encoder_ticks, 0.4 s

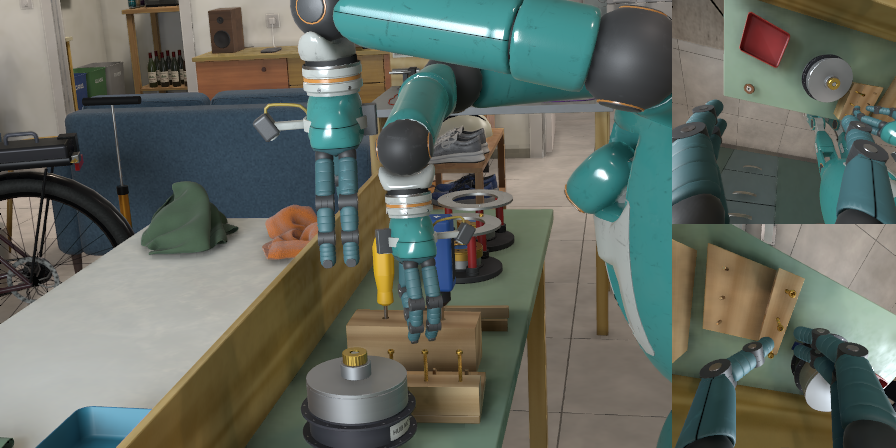R joints 101 13 -81 75 96 -74 -24, 410 156 129, -3 14 -99, -27 95 14, 21, tips 0 -20 146, 12 19 146, -12 18 147. L joints 106 83 -81 82 -73 100 -67, 477 402 330, -1 0 -100, 0 -100 0, 126, tips 0 75 145, 12 -74 147, -12 -74 147. Torso joints 481. Base. Camera 385 1495 637, 9 -96 -26, -100 -7 -7
3203,2195,1123,2902,3141,1202,1775,21,0,-20,146,12,19,146,-12,18,147,3254,2991,1125,2983,1222,3191,1289,126,0,75,145,12,-74,147,-12,-74,147,481,0,0,2048

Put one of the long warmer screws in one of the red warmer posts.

3169,2177,1108,2883,3118,1225,1766,21,0,-20,146,12,19,146,-12,19,147,3254,2991,1125,2984,1222,3191,1290,126,0,75,145,12,-74,147,-12,-74,147,481,0,0,2048
